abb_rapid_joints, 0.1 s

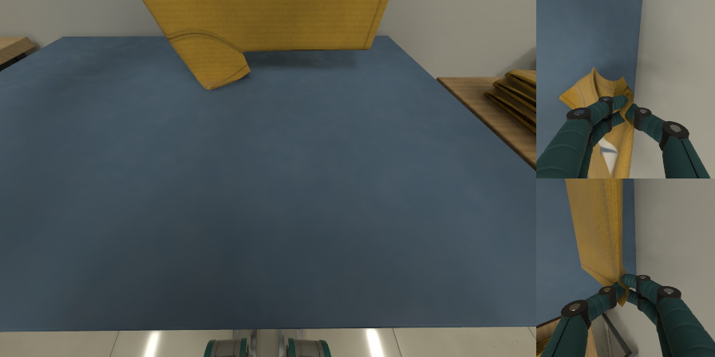R joints 93 55 -60 79 70 -79 44, 664 -211 322, 58 1 -82, 82 0 58, 0, tips 0 -9 145, 12 3 147, -12 4 146. L joints 98 58 -69 80 -105 74 46, 664 225 318, 57 1 -82, 82 1 57, 0, tips 0 8 145, 12 -5 146, -12 -6 146. Torso joints 483. Base. Head 0 55. Camera 180 0 228, 57 0 -82, 0 -100 0
T_ROB_R: MoveAbsJ [92.9,55.0,-59.7,79.3,69.7,-78.6,44.4], vmax, fine, tool0;
T_ROB_R: g_MoveTo 0.0;
T_ROB_R: Set_thumb [0.0,-8.7,145.2];
T_ROB_R: Set_index [11.5,3.0,146.6];
T_ROB_R: Set_middle [-11.5,4.0,146.4];
T_ROB_L: MoveAbsJ [97.6,58.0,-69.2,79.5,-105.4,74.0,45.8], vmax, fine, tool0;
T_ROB_L: g_MoveTo 0.0;
T_ROB_L: Set_thumb [0.0,7.5,145.1];
T_ROB_L: Set_index [11.5,-5.4,146.1];
T_ROB_L: Set_middle [-11.5,-6.3,146.2];
Set_torso [483.2];
Set_base [0.0,0.0,0.0];
Set_head [0.0,55.0];

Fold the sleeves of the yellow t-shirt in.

T_ROB_R: MoveAbsJ [94.0,55.5,-59.0,79.8,68.3,-78.2,44.7], vmax, fine, tool0;
T_ROB_R: Set_thumb [0.0,20.7,126.7];
T_ROB_R: Set_index [11.5,-20.7,132.9];
T_ROB_R: Set_middle [-11.5,-18.2,133.1];
T_ROB_L: MoveAbsJ [98.6,58.7,-68.6,80.2,-106.8,73.4,46.3], vmax, fine, tool0;
T_ROB_L: Set_thumb [0.0,-21.1,126.9];
T_ROB_L: Set_index [11.5,17.2,134.1];
T_ROB_L: Set_middle [-11.5,16.6,133.9];
